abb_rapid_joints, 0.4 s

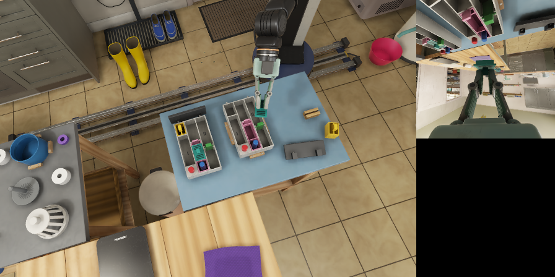R joints 24 94 72 105 25 -45 -31, 814 -264 189, 80 -3 -60, 4 100 0, 10. Torso joints 651. Base. Camera 1183 -360 882, -34 -9 -94, -7 100 -7
MoveAbsJ [23.9,93.9,72.3,104.6,24.7,-45.3,-31.2], vmax, fine, tool0;
g_MoveTo 10.3;
Set_torso [651.2];
Set_base [0.0,0.0,0.0];

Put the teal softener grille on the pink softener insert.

MoveAbsJ [28.7,86.4,107.1,138.7,45.7,-53.2,-62.6], vmax, fine, tool0;
g_MoveTo 0.0;
Set_base [0.1,-0.1,0.0];
